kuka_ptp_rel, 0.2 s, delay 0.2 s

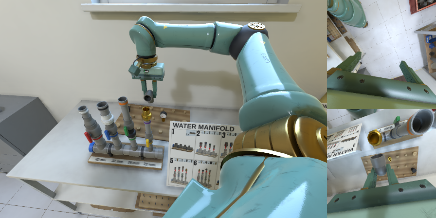R joints 124 60 -112 103 -112 111 -122, 449 -336 353, 0 -1 -100, 81 59 -1, 27. L joints 126 10 63 92 6 136 15, 212 580 529, 0 0 -100, 0 100 0, 110. Torso joints 393. Base. Head -46 40. Camera 107 -61 639, 53 -55 -64, -72 -70 0

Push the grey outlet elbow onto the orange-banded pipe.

R: PTP_REL {A1 2.00, A2 -6.27, A3 1.81, A4 -3.83, A5 1.98, A6 3.26, A7 0.10}
R: GRIP(0.0)
